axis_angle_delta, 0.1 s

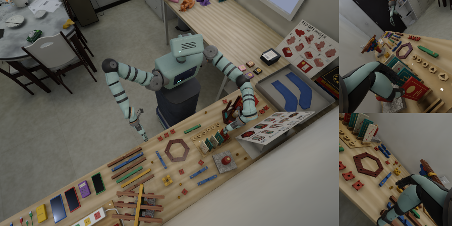R 315 -460 954, 0 0 -100, 100 0 0, 81, tips 13 -10 103, 18 89 104, 3 90 105. L 593 33 963, 0 0 -100, 1 100 0, 20, tips 12 -23 104, 18 -56 105, 4 -55 105. Base. Camera 765 -464 2052, -40 19 -90, 51 86 -4

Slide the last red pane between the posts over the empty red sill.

right position: 0.0 0.0 0.0
left position: -0.1 -0.1 -1.8; gripper: 2.0; thumb: 0.0 0.0 0.0; index: 0.0 0.0 0.0; middle: 0.0 0.0 0.0
base: 0.0 0.0 0.0
